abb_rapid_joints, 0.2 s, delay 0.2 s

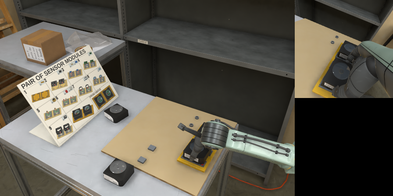R joints -11 1 105 -42 -103 109, 516 -62 55, 30 -6 -95, -21 -98 0, 49, tips 20 12 149, 19 105 149, 8 54 76, -13 51 67. Torso joints 832. Base. Camera 416 696 829, 30 -76 -58, -94 -34 -3
MoveAbsJ [-11.4,1.0,104.9,-41.5,-103.0,108.8], vmax, fine, tool0;
g_MoveTo 48.6;
Set_thumb [20.4,11.8,148.7];
Set_index [18.9,105.4,149.2];
Set_middle [8.0,53.7,76.2];
Set_ring [-13.4,51.4,67.1];
Set_torso [831.9];
Set_base [0.0,0.0,0.0];

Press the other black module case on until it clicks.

MoveAbsJ [-11.1,1.0,105.0,-41.7,-103.1,108.5], vmax, fine, tool0;
g_MoveTo 50.1;
Set_thumb [20.0,11.2,148.7];
Set_index [19.1,106.3,149.3];
Set_ring [-13.4,50.5,67.7];
Set_base [-0.1,0.0,0.0];
